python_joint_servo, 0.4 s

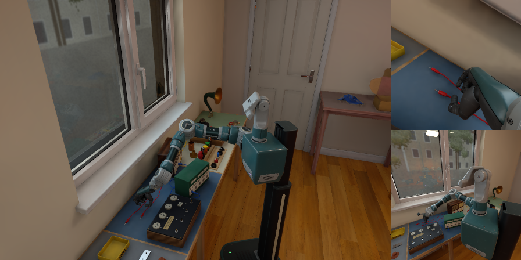R joints 98 21 -124 83 -123 53 -67, 678 -44 42, 10 20 -97, 89 -45 0, 11, tips 17 28 106, 18 65 107, 7 43 74, -10 41 66, -21 39 60. Torso joints 626. Base. Camera 613 1136 1084, -17 -88 -45, -98 20 -1
arm.servo_j([1.713, 0.364, -2.157, 1.444, -2.151, 0.931, -1.161])
arm.gripper.move(0.011)
arm.move_thumb(0.017, 0.028, 0.106)
arm.move_index(0.018, 0.065, 0.107)
arm.move_middle(0.007, 0.043, 0.074)
arm.move_ring(-0.010, 0.041, 0.066)
arm.move_little(-0.021, 0.039, 0.060)
torso.move(0.626)
base.move(0.000, 0.000, 0.000)

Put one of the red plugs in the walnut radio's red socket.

arm.servo_j([1.647, 0.295, -2.154, 1.346, -2.165, 0.897, -1.169])
arm.move_thumb(0.017, 0.028, 0.107)
